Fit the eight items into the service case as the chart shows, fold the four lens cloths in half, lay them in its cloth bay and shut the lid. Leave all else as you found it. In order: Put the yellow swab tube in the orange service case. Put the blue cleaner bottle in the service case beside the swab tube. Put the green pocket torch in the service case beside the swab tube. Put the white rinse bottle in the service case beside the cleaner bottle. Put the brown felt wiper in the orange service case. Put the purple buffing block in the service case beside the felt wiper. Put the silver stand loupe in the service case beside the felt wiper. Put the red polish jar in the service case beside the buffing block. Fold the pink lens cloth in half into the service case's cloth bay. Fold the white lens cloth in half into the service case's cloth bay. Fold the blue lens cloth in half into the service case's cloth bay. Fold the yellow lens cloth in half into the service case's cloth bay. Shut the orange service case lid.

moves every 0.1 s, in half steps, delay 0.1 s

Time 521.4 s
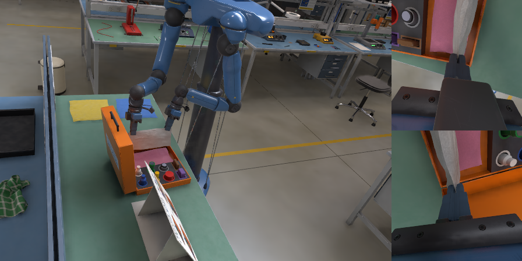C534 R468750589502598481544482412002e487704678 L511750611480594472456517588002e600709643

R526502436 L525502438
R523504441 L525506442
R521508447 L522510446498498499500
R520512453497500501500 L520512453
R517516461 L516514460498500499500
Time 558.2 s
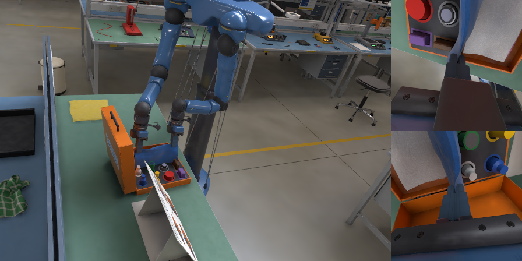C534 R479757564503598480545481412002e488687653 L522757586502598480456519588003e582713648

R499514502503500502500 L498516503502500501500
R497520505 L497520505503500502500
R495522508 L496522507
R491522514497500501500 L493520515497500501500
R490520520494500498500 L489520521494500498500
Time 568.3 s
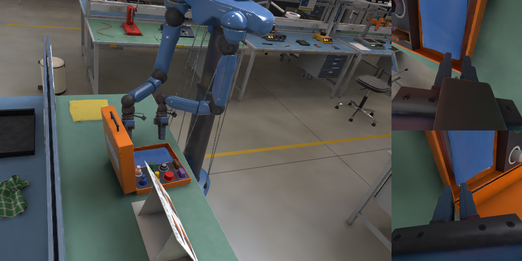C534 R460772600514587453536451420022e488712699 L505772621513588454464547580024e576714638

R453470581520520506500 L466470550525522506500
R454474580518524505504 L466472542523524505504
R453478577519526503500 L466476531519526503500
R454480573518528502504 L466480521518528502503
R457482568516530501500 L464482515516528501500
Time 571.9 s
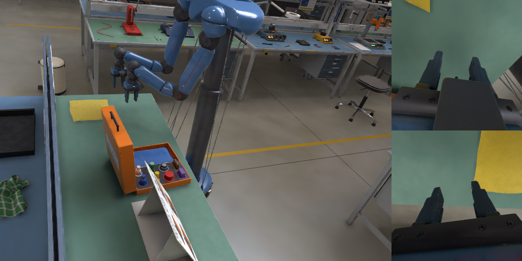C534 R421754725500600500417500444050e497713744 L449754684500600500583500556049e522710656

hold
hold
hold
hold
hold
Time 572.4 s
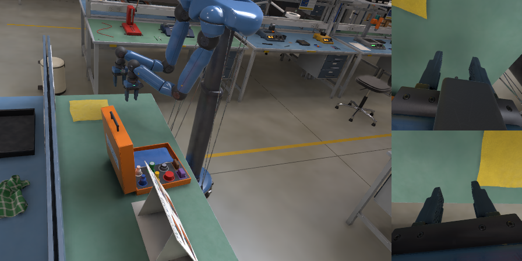C534 R422754727500600501416501446050e498713746 L448754686500600500584500555049e521710657

R492498501 L492498501
R482496497500502500500 L479496495500502500500
R467492493500504500500 L461492490500504500500
R449488490500506500500 L444488485500506500500
R437488488498506500500 L428486482500508500500
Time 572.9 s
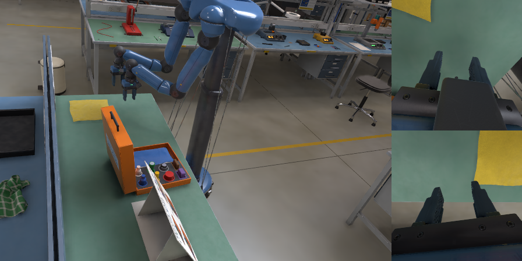C534 R418753727500600500415500447050e494713745 L444753686500600500585500553049e517709658

R431486487498506502500 L420486483500508500500
R427484488500508502500 L416484482500506500500
R427484488500508500500 L416482480500506502500
R429482487500508500500 L418482481500508502500
R429482487500508500500 L418484481500508500500
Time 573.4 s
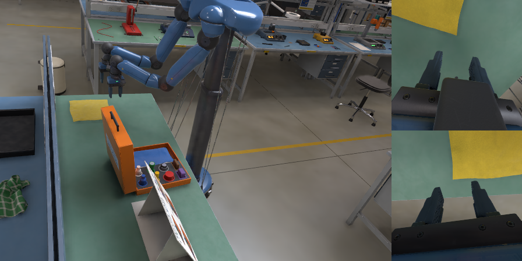C534 R399750724500600500412500453050e475707741 L422750681500600500588500548049e499701660

R429482487500508502500 L418484481500508500500
R431484487500506502500 L418484481500508502500
R437486488500506500500 L426484484500506502500
R445486489500506500500 L437486486500504502500
R463490492 L457490491500504502500
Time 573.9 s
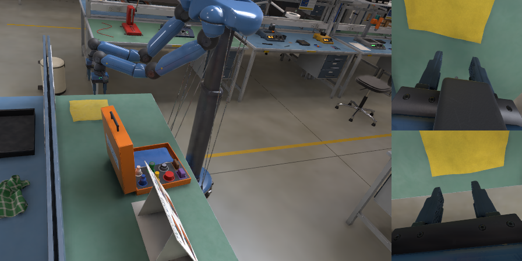C534 R380746720501600500409501459050e457697737 L400745675500600500591500541049e478684660

R478494497500502502500 L477494494
R492496499 L490496496
L498496500500500500500
hold
hold
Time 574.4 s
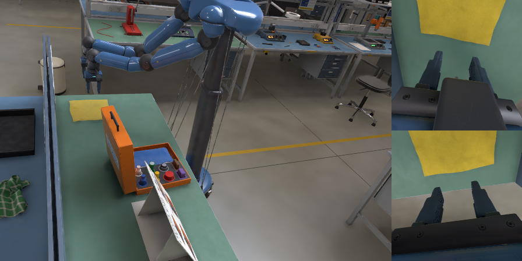C534 R374744719500600500408500461050e452692736 L393744674500600500592500539049e471675660

L500502500
R500506500e498506500 L500506500e500506500
R500516500e498516500 L500516500e500518500
R500528500e500528500 L500528500e500530500
R500538500e500538500 L500538500e500538500
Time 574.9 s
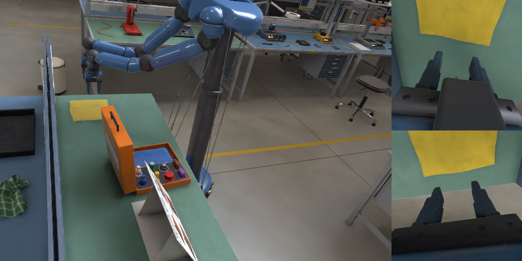C534 R374746719500600500408500461050e452694736 L393746674500600500592500539049e471677660

R500546500e500542500 L500546500e500540500
R500548500e500542500 L500550500e500540500
R500546500e500542500 L500546500e500540500
R502542500e500542500 L500540500e500540500
R502540500e500540500 L500538500e500540500
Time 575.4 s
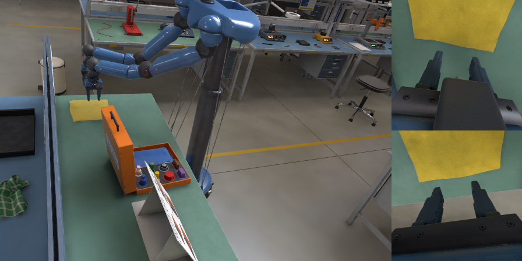C534 R374759719500600500408500461050e452705736 L393759674500600500592500539049e471687660

R500540500e500540500 L500540500e500540500
R500540500e500540500 L500542500e500542500
R500540500e500542500 L500540500e500542500
R500540500e500542500 L502540500e502544500
R502538500e500540500 L502538500e502542500
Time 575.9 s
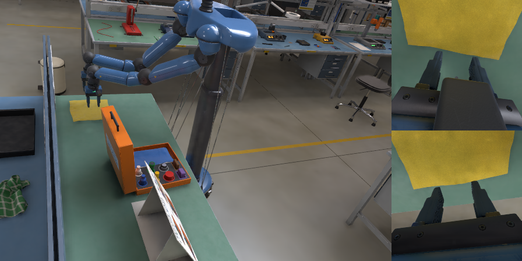C534 R374770719500600500408500461050e452717736 L393770674500600500592500539049e471699660

R502536500e500538500 L500538500e500540500
R502538500e500540500 L500538500e500540500
R500540500e500540500 L500540500e500540500
R500540500e500540500 L500540500e500540500
R500536500e498540500 L500536500e502542500
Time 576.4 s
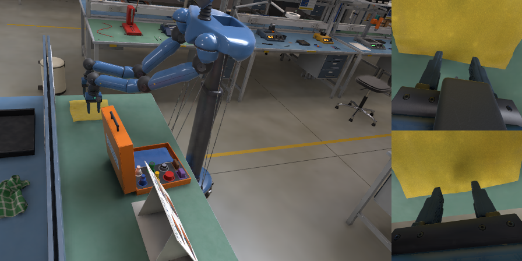C534 R374781719500600500408500461050e452728736 L393781674500600500592500539049e471710660

R500528500e498540500 L500528500e502544500
R500518500e498530500 L502518500e502534500
hold
hold
hold
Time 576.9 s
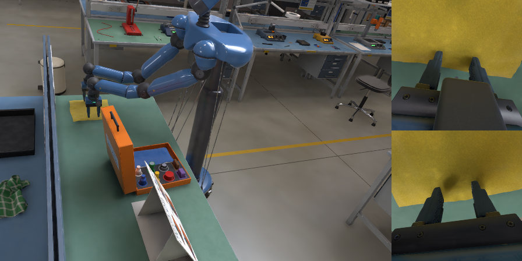C534 R374788719500600500408500461050e452736736 L393788674500600500592500539049e471719660

hold
hold
R500504500 L500504500
R500506498 L500506498
R502510498 L500508498
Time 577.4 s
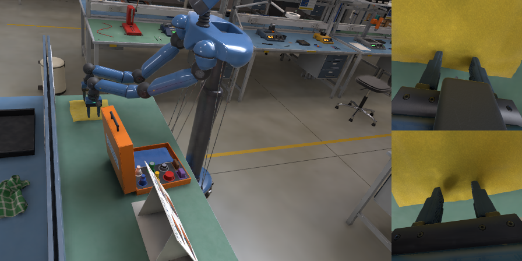C534 R374788719500600500408500461050e452736736 L393788674500600500592500539049e471719660

R500512498 L500512498
R500514498 L500512498
R500514498 L498512498
R500510500 L500510498
R500506500 L500506500
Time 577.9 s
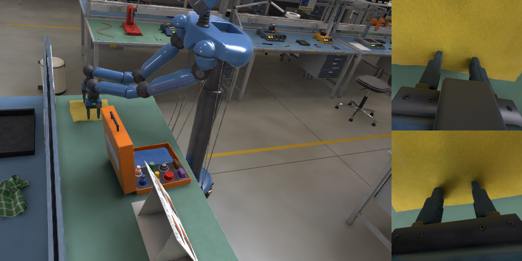C534 R374791719500600500408500461050e452736736 L393791673500600500592500539049e470718660

L500506500
R500506500
hold
hold
R500506500500500498490 L500506500500500500492
R500506500500500498490
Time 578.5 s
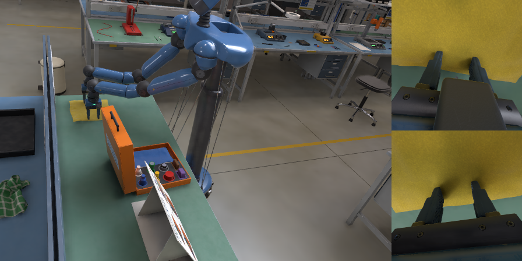C534 R374792719500600500408500461050e452736736 L393791673500600500592500539049e470717660

R500506500500500500490
hold
R500506500500500500503
hold
R500506500500500500496 L500506500500502500494
hold
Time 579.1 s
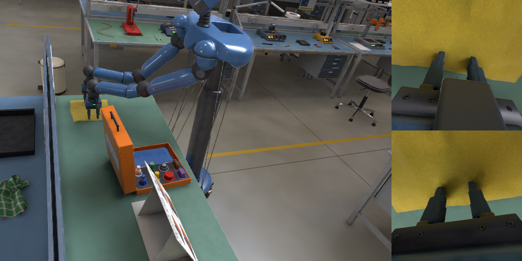C534 R374792719500600500408500461040e452736736 L393791673500600500592500539042e470717660

hold
hold
hold
hold
R500506500500500498493 L500506498500500500494
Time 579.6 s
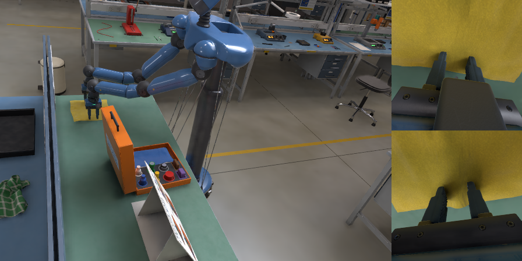C534 R374792719500600500408500461037e452736736 L393791673500600500592500539036e470717660

hold
L500506500500500500494
hold
hold
hold
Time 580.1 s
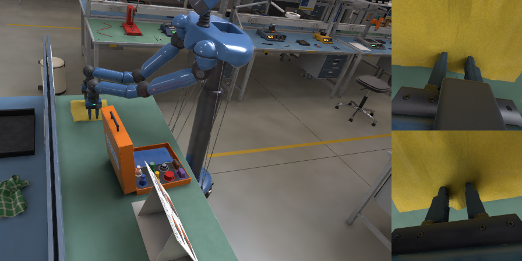C534 R374792719500600501408500461030e452736736 L393791673500600500592500539031e470717660

R500506500500500500494 L500506498500500500493
hold
R500506500498500500493
L500506498500500500504
hold
hold
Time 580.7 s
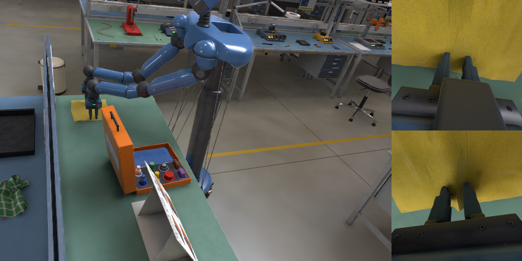C534 R374792719500600500408500461024e452736736 L393791673499600500592500539024e470718660

R500506500500500498494 L500506500498500500494
hold
L500506500500500498493
hold
L500506498500500500500
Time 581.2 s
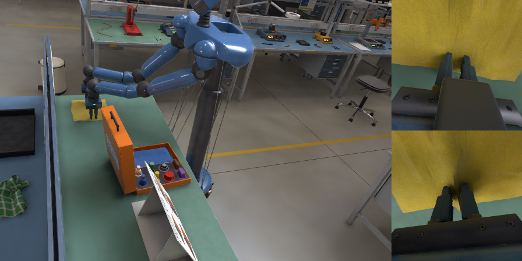C534 R374791719500600500408500461018e452736736 L393791674500600500592500539018e470717660

hold
hold
hold
R502506500500500500493 L500506498500500500494
hold
hold
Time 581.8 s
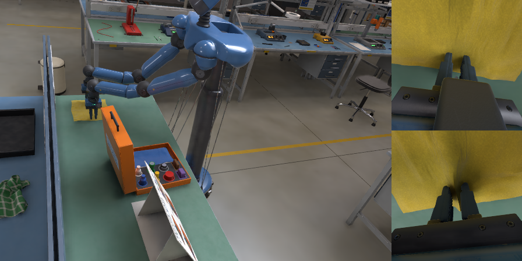C534 R374791719500600500408500461018e452736736 L393791673500600500592500539018e470717660

R502506500500500498504
hold
hold
R500506502502500500495 L500506500500500500495
hold
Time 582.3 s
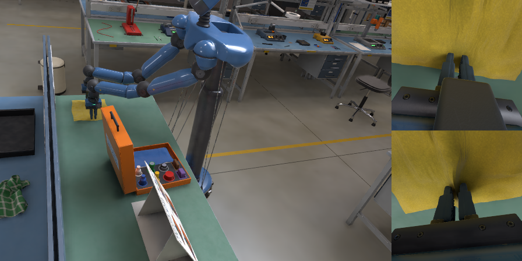C534 R374791718500600500408500461012e452736736 L393791673500600500592500539007e470717660

R502506500500500498500 L502506500500500500503
R502506500500500498504
R502508502
hold
R502506502500500498495 L502506498500500498495
hold
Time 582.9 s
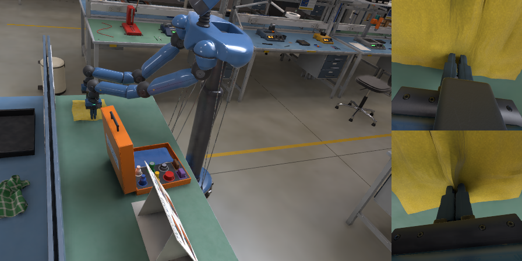C534 R374792718500600500408500461006e452736736 L393791673499600500592501539007e471718660

hold
hold
L502506500
hold
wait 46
L502498500500500500507
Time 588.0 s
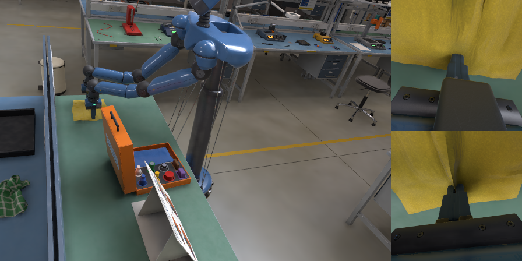C534 R374791718500600500408500461002e452736736 L393791673500600500592500539000e470717660

L502492500500500500540
L500490500500500500540
L498490500500500500540
L500494500500500500540
L500496502500500500540
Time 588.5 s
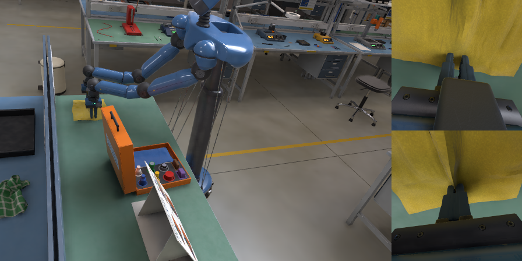C534 R374791718500600500408500461002e452736736 L393789673500600500592500539021e471719660

L500498502
hold
hold
L500502500
L500506500502500500500
L500510500504500503500
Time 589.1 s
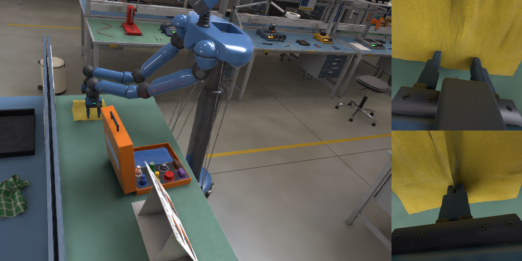C534 R374791718500600500408500461002e452736736 L393789673500600500592500539054e471719660

L500512500506500503500
L500510502506500501500
L500506502504500501500
L500504502
hold
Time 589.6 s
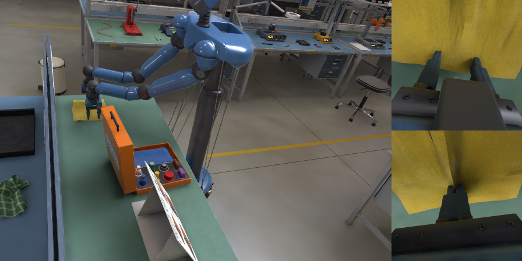C534 R374791718500600500408500461002e452736736 L393791673498600504592500539054e472720659

hold
L500504502500500500492
hold
hold
L500504502502500500504
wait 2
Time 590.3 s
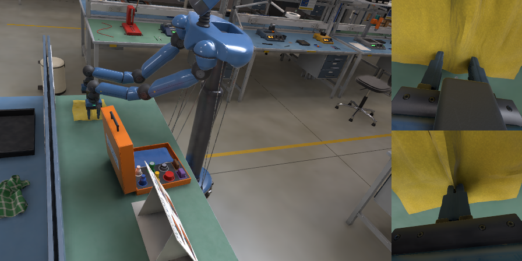C534 R374791718500600500408500461002e452736736 L393791673498600505592500539046e472721658

L500504500500500500494
hold
hold
hold
L500504502500500500493
hold
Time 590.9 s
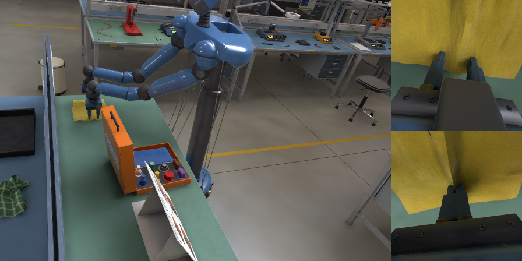C534 R374791718500600500408500461002e452736736 L393791673498600505592500539041e472721658

hold
L500504500500500500494
hold
hold
L500504500500500500493
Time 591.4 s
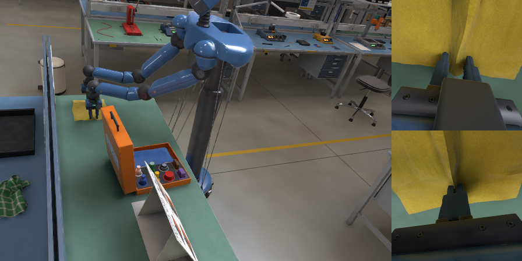C534 R374791718500600500408500461002e452736736 L393791674498600505592500539029e472721658

hold
L500504500500500500494
hold
L500504500500500500494
hold
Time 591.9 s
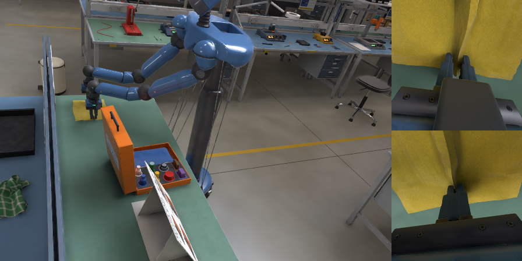C534 R374791718500600500408500461002e452736736 L393791674498600505592500539017e473721658

L500504500500500500496
hold
L500504500500500500495
hold
hold
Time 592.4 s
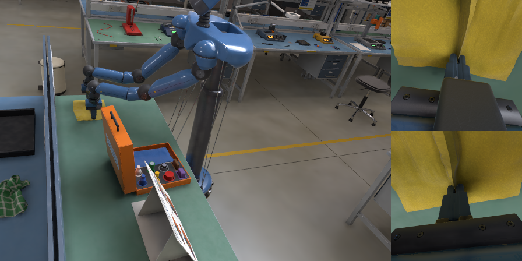C534 R374791718500600500408500461002e452736736 L393791673497600505592501539003e473721658

hold
R502504502 L500502500
R502496502e502492500 L500494500e498488502
R502482502e502478500 L500480500e498474502
R500466500e502464500 L500466500e498462502
R502456500e502460500 L502454500e500458500
R502446500e500458500 L502446500e502460500
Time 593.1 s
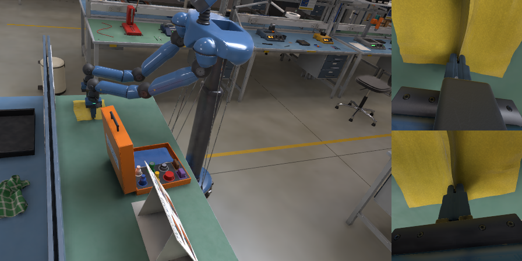C534 R374788719501600500408501461002e452731736 L393787674498600505592500539003e473716658

R502448500e500460500 L502448500e502460500
R500456500e500460500 L502458500e500458500
R500460500e500460500 L502460500e498456500
R500460500e500458500 L500460500e498456500
R500458500e500458500 L500458500e498456500
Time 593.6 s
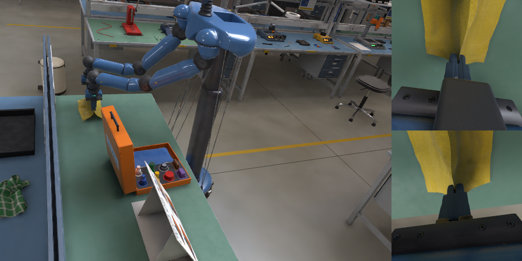C534 R374774719501600500408501461002e452720736 L393774674498600505592500539003e473705658

R500458500e500460500 L502458500e500458500
R500458500e500460500 L502458500e500458500
R500456500e500460500 L502456500e500458500
R500458500e502460500 L500458500e498456500
R500460500e502460500 L500460500e498456500
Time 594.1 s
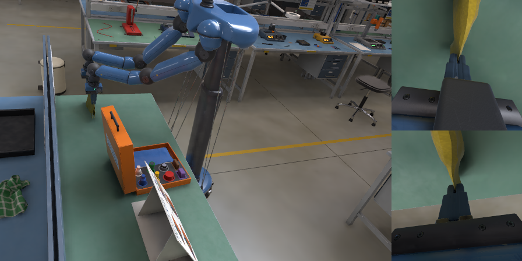C534 R374763719501600500408500461002e452708736 L393762674498600505592500539003e473694658

R500458500e502460500 L500458500e500458500
R500460500e502460500 L502460500e500458500
R502462500e502460500 L502462500e498456500
R502466500e502460500 L502468500e498454502
R500476500e502468500 L500476500e496462501
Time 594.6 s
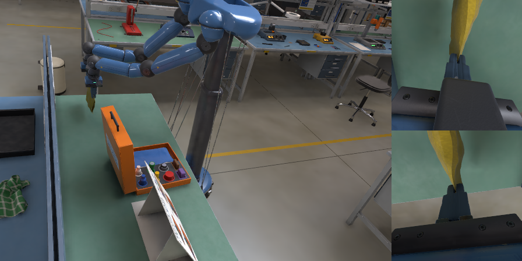C534 R374752719501600500408501461002e452697736 L393751674498600505592500539003e473682658

R500490500 L500488500
hold
hold
hold
hold
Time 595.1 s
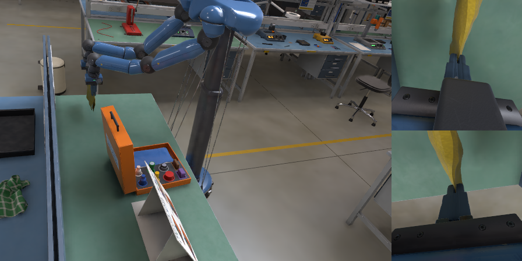C534 R374749719501600500408501461002e452692736 L393748674497600505592500539003e473678658

hold
hold
R508498501500498502500 L508500501
R516500503 L520502503500498500500
R530502505502496500500 L537504508500496498500
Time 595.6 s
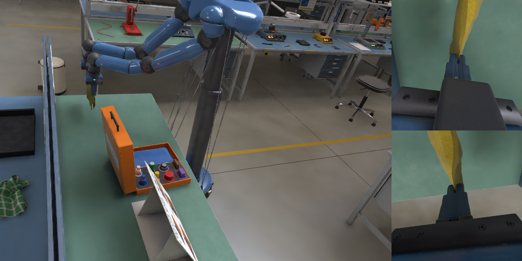C534 R374749719500600500408500461002e453693736 L394748674497600505592501539003e473679658

R543502507502494500500 L553504513500494498500
R557504511500492500500 L567506515500492500500
R563506512500492500500 L572506516500492500500
R563506512502492500500 L576506516500492500500
R563506510502492500500 L576508516500492500500
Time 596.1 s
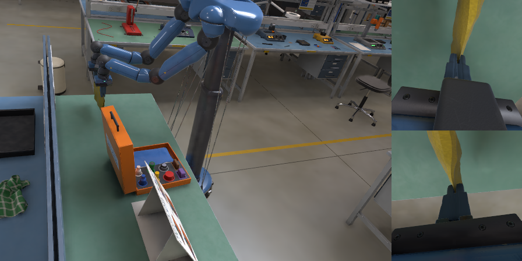C534 R387750721499600500410500456002e465702739 L408750677497600505590500544003e488694658

R563508510502492500500 L574508516502492498500
R563508510502492500500 L572508518502494498500
R561508510502492500500 L574508516500492500500
R563508512500492500500 L574506516500492500500
R565508512500492500500 L574506518500492500500
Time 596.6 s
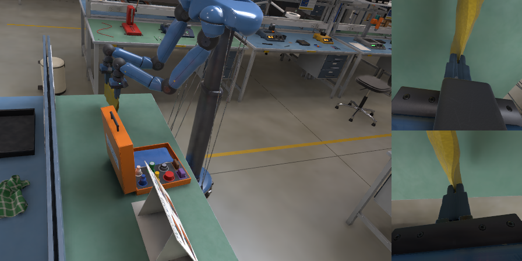C534 R404752724498600502414499449002e481709742 L429752682497600505586500551003e507706657

R561506512502492500500 L574508518500492498500
R555506509502492500500 L567508515500492498500
R547506508 L557506513502494500500
R534504505500496500500 L539504508
R520502503 L523502506500498498500
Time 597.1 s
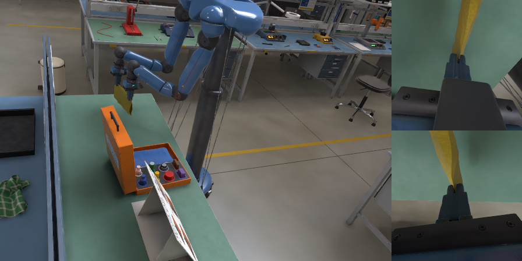C534 R420754727497600503418499443002e497713745 L448754686496600505582500557003e523711655

R508502501 L510500504
hold
L500500500
hold
hold
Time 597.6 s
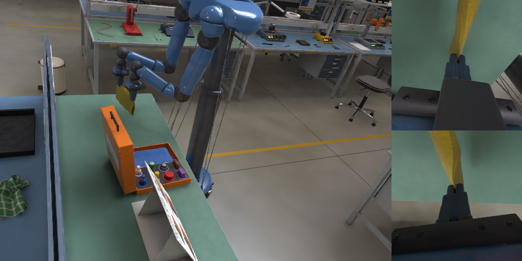C534 R423755727497600502418499443002e500714746 L451754687497600506582500557003e526712655

hold
R500498498
L500498498
hold
hold
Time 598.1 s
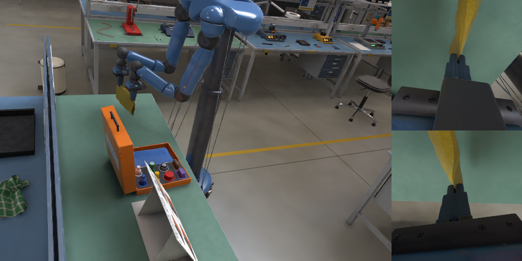C534 R423754727497600503418499443002e499714746 L451754687497600506582500557003e526712655

L502500500
hold
hold
B500501505
B501504517
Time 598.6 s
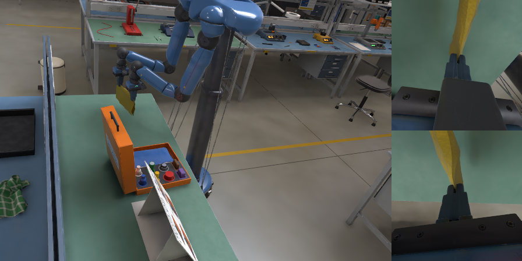C534 R423754727497600502418499443002e499714746 L451754687497600506582500557003e526712655

R500498500502498500500 B503508533
R501498496 B504511548
B504513559
B503514565
B504515567
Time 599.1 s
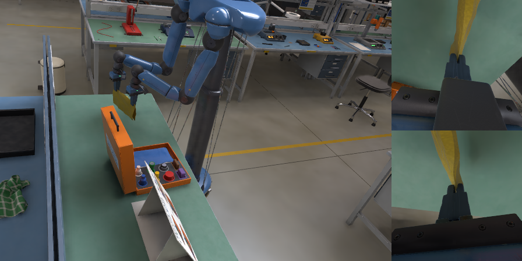C534 R421754705497600502428499431002e494714734 L455754669496600505573500568003e533712648

L501498503499498502500 B504514565
L501498503 B503512558
B502510547
B502507533
B501503517
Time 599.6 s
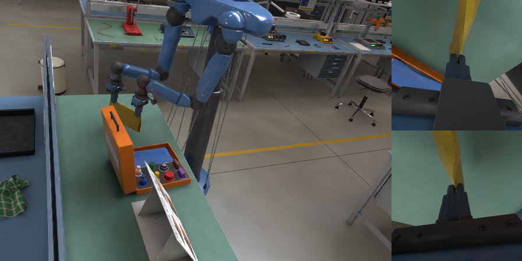C534 R425754668496600502445500416002e490714714 L467754641494600504555500584003e548712639

hold
R497500505498500499500
hold
hold
hold
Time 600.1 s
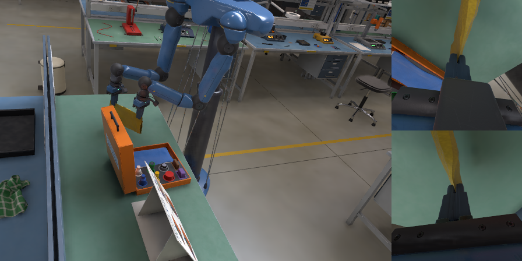C534 R426754665497600501448499415002e489714712 L468754639494600503553500585003e550712638

hold
hold
hold
hold
hold
